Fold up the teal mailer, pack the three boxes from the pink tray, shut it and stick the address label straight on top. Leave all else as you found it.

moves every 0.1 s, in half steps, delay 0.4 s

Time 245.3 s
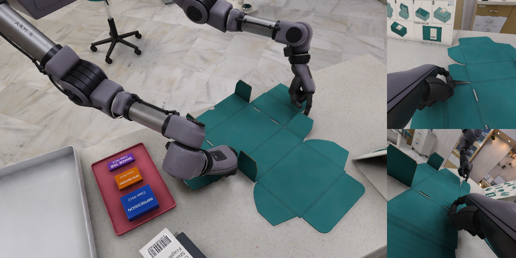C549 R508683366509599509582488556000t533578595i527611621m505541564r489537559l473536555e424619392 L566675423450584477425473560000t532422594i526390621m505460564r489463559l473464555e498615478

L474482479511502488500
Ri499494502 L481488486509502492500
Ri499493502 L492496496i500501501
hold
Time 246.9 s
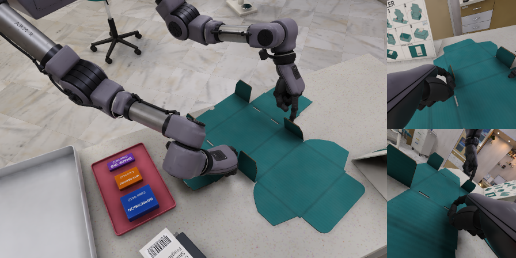C549 R509683366509599509582488556000t533578595i527610621m505541564r489537559l473536555e424619393 L553667412465593490430481569000t532422594i526390622m505460564r489463559l473464555e484625473

L488538493
L490522499i500502501
Li500501501
hold
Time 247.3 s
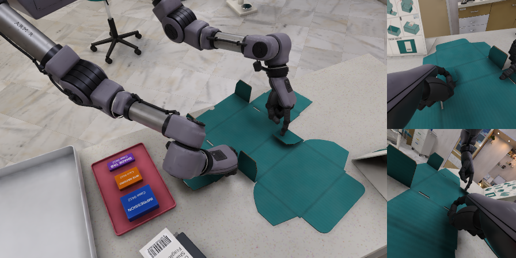C549 R509683366509599509582487556000t533578595i526610621m505541564r489537559l473536555e424619393 L547676406460590484431482570000t532422594i526390621m505460564r489463559l473464555e480627471

Ri499493502 L499494510i500500501
L514458522507502507500i500498500
L537426533511502498500i500499500
L550418543517502486500
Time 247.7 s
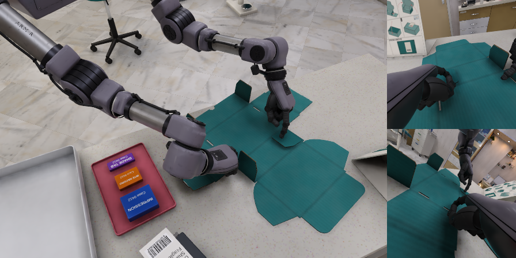C549 R509683366509599510581487557000t533578595i526609622m505541564r489537559l473536555e424619392 L548677406462591482430485570000t532422594i526392622m505460564r489463559l473464555e479628472

L551442555516502484500
L551466569511504488500
L551484584506506491500
L550496589502508496500
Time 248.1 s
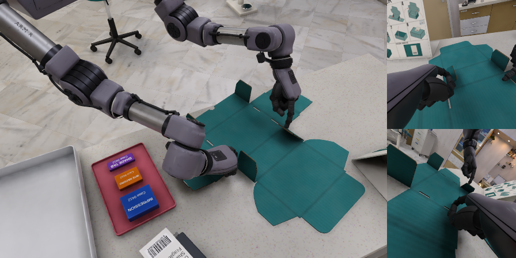C549 R509683366509599509582487556000t533578595i526610621m505541564r489537559l473536555e424619392 L553667411463592487430482570000t532422594i526390622m505460564r489463559l473464555e483627473

L542510592497510499500
Ri499491504 L538520593496510501500
L532532592496510501500
L529540594494512502500
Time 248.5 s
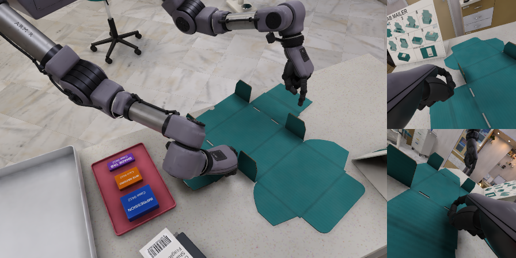C549 R508683366509599509582487556000t533578595i527611621m505541564r489537559l473536555e424619393 L565661429471596495432483571000t532422594i526390622m505460564r489463559l473464555e491624483

Ri499492503 L526544593494512502500
L524544590494512502500
L517530561
L508512526498502501500
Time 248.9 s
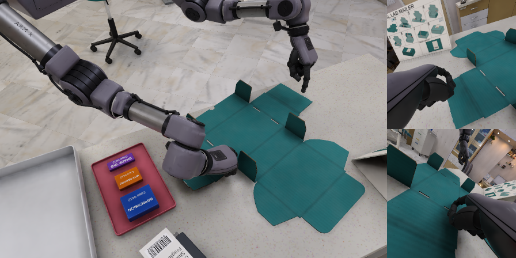C549 R508683366509599509582487556000t533578595i526610622m505541564r489537559l473536555e424619392 L572667449470595494438485577000t532422594i526390622m505460564r489463559l473464555e497621498

Ri499493502
hold
hold
Ri499492502 L502516496498504501500
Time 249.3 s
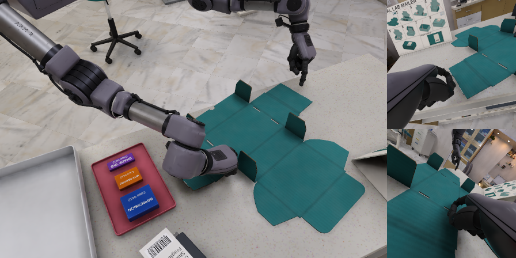C549 R509683366509599509582487556000t533578595i526610622m505541564r489537559l473536555e424619392 L576673462469595493443487581000t532422594i526390622m505460564r489463559l473464555e500618504

Ri499491502 L511536491495506503500
L509538489495506503500
L503530493
Ri499490503 L495520496
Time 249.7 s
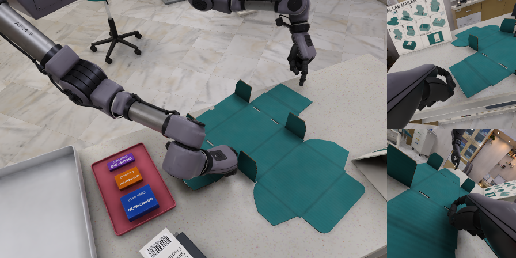C549 R508683366509599509582487556000t533578595i527611621m505541564r489537559l473536555e424619392 L576674461468594493444487582000t532422594i526390622m505460564r489463559l473464555e501616503

Ri499490503 L489512495
Ri499491503 L486510493
L482510491
L482510491
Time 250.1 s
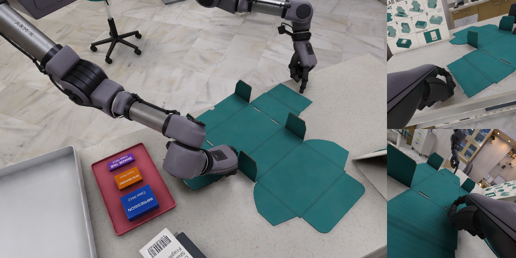C549 R509683366509599509582487556000t533578595i526610621m505541564r489537559l473536555e424619393 L578680459466594491446489584000t532422594i526390622m505460564r489463559l473464555e506611497

L483510492i500501500
Ri499492503 L482508491
Li500502500
L484504491
